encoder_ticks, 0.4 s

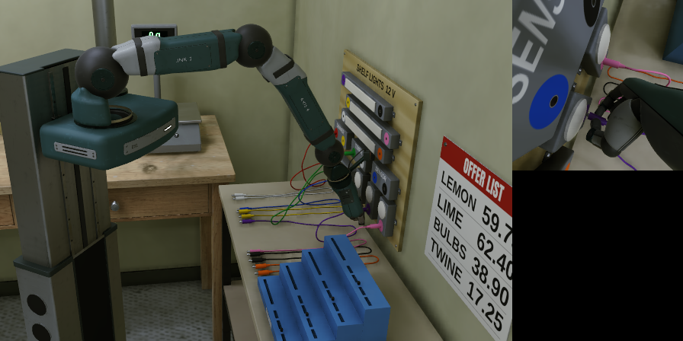R joints -40 76 73 7 118, 563 453 86, 10 78 -61, 39 -60 -70, 0, tips 17 36 106, 18 56 108, 7 45 63. Torso joints 901. Base. Camera 879 -1003 854, -37 84 -41, 91 41 2
1593,2909,2879,2128,3386,0,17,36,106,18,56,108,7,45,63,901,0,0,2048

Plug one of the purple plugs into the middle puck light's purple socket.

1596,2903,2881,2132,3388,0,21,59,90,24,34,92,7,44,63,901,0,0,2048
